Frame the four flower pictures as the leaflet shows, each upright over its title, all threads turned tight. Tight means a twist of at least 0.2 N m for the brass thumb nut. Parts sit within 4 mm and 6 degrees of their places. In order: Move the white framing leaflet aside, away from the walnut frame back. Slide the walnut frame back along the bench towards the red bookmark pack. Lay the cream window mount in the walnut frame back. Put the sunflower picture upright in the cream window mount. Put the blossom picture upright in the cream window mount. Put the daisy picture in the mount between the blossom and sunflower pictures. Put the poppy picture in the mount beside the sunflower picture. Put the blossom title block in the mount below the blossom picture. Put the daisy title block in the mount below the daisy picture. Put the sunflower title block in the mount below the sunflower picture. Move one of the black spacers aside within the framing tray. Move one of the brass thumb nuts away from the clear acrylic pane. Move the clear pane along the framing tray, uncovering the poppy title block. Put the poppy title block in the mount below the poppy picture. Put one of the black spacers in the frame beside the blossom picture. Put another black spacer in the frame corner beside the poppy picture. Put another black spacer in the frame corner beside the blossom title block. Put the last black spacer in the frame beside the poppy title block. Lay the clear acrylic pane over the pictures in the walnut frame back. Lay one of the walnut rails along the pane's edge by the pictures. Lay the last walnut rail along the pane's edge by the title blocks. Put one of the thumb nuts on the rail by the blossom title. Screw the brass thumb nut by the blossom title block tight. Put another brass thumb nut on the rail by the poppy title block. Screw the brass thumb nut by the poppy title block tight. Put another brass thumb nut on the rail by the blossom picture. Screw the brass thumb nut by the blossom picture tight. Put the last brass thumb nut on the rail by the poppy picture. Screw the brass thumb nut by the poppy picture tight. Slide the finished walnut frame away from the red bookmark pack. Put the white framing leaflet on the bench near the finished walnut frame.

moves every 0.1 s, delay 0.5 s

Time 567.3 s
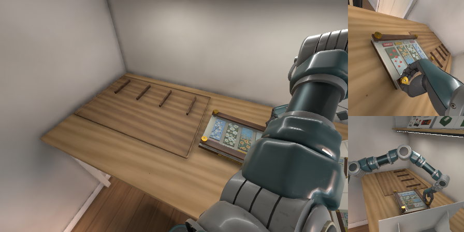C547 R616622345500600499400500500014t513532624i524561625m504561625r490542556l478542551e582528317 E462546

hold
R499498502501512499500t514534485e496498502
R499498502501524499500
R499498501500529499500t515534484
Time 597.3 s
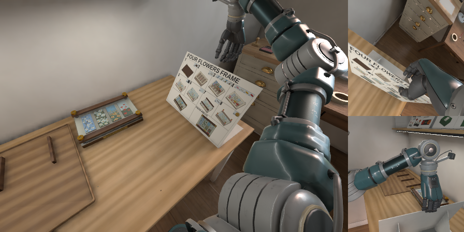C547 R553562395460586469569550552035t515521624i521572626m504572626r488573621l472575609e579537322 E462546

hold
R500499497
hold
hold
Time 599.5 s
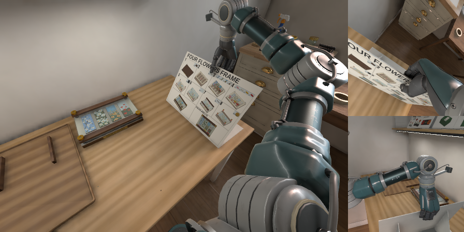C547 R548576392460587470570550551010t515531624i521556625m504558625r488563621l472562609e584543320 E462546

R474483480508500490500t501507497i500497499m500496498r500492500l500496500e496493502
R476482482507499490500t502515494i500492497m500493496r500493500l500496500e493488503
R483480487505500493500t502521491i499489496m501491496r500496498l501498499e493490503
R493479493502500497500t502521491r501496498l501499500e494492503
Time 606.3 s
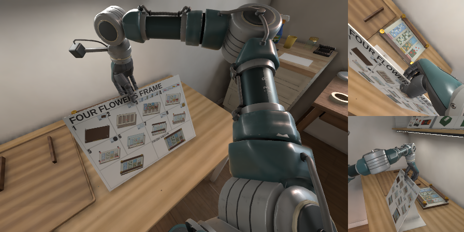C547 R464576343536587465439550561018t515529624i521562625m504562625r488562621l473562609e543523332 E462546

hold
R500499499
hold
R499498498
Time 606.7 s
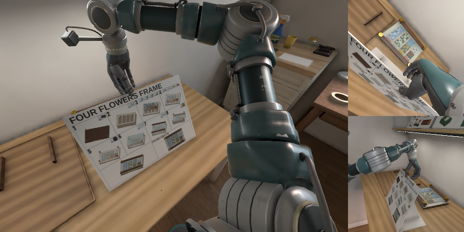C547 R461571346535587465439550561032t515523624i521571625m504571625r487571621l473573609e540521332 E462546

R499493498
R501487497t500497500i500503500m500503500r500503500l500503500
R506485492t500491500i500509500m500509500r500508500l500509500
R511486485t500486500i500514500m500514500r500513500l500513500
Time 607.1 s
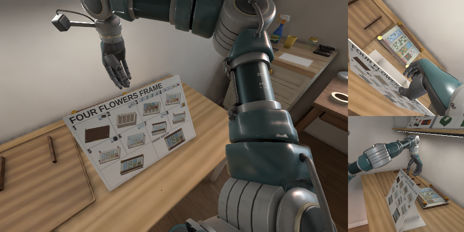C547 R459564348536587465439550561035t515522624i521572625m504572625r487573621l473574609e537518331 E462546

R517492477t500486500i500514500m500514500r500513500
R521497473r500509500
R520499474l500502500e523499496
R515499479l500502500
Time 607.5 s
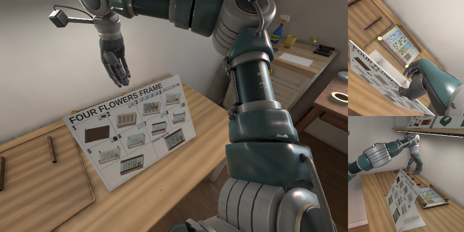C547 R459561348536587465439550561036t515521624i521573625m504573625r487574621l473575609e537517330 E462546

R507499487l500503499
R502500495
hold
hold
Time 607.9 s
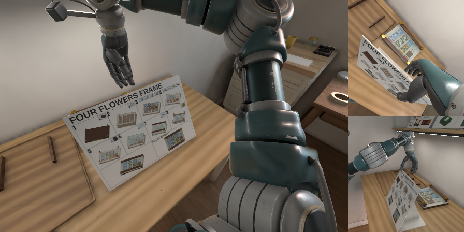C547 R466558340535587465439550561068t515506624i521589625m504589625r487589622l473588609e544517329 E462546

hold
hold
hold
hold
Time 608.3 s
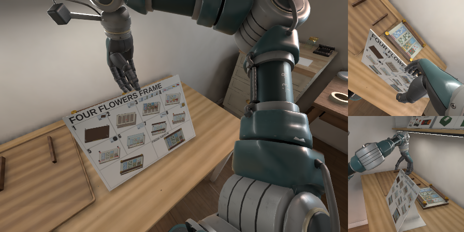C547 R469558335535587465439550561070t515504624i521589625m504590625r487590622l473590609e549516328 E462546

hold
hold
hold
hold
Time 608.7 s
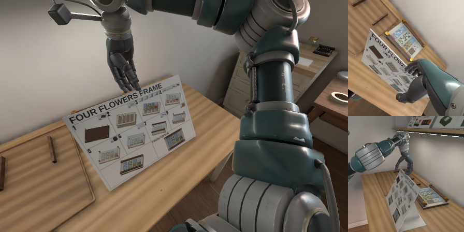C547 R470558335536587465439550561070t515504624i521589625m504590625r487590622l473590609e549516328 E462546

hold
hold
hold
hold
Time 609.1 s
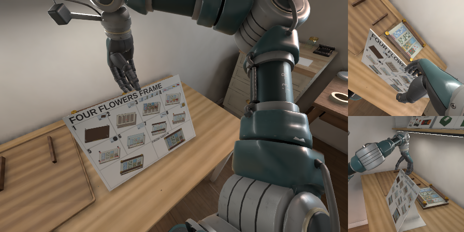C547 R470558335536587465439550561070t515504624i521589625m504590625r487590622l473590609e549516328 E462546

done
